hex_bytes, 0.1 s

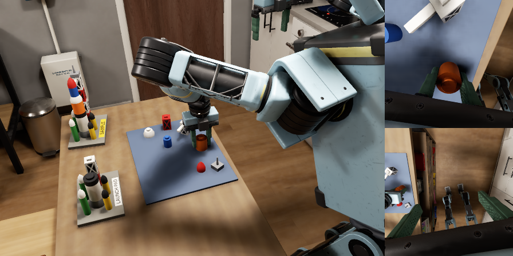R 229 424 1106, 0 100 0, 85 0 52, 110. L -12 735 937, -1 100 -1, 97 1 26, 39. Base. Camera 768, -3 58 81, 100 6 0

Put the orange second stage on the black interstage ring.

8008008008008008000007FF7FF7F4800800800BAF800800800
